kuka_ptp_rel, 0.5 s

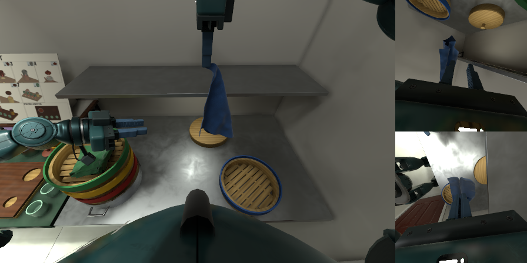R joints 119 11 -91 69 -65 103 -29, 475 -21 477, 1 0 -100, 100 1 1, 2. L joints 47 82 -60 128 126 -20 -52, 418 166 312, 46 -82 -34, 88 48 0, 29. Torso joints 480. Base. Head 0 46. Camera 110 0 609, 70 0 -72, 0 -100 0

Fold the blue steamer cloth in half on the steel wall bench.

R: PTP_REL {A1 0.09, A2 0.02, A3 0.04, A4 0.19, A5 0.05, A6 -0.01, A7 0.18}
R: GRIP(0.9)
L: PTP_REL {A1 -0.12, A2 0.19, A3 0.08, A4 0.14, A5 0.31, A6 0.08, A7 -0.31}
SET_base({forward -29.3, left 0.5, turn_left -2.39})
